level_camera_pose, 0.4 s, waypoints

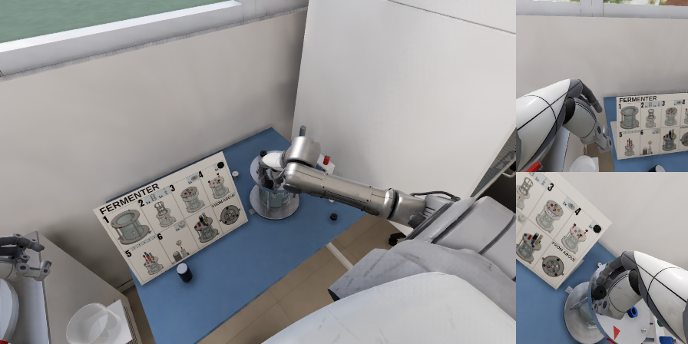R 42 651 534, 2 100 0, -65 1 76, 32, tips 15 26 134, 26 75 135, 6 75 135, -11 44 66. L -439 495 209, 40 82 41, 72 0 -70, 18, tips 16 -27 122, 18 -75 123, 7 -47 80, -11 -43 71. Base. Head -34 48. Camera 1617, 0 74 67, 100 0 0
R510663384502600500435501576032t500500500i500500500m500500500r500500500 L390624302540582541572500430018t500500500i500500500m500500500r500500500 B500500500 E500500

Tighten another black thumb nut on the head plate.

R511663384500600500400500498031t500502500i500498500m501498500r500499505 L390624302540582541572500430017r500499500
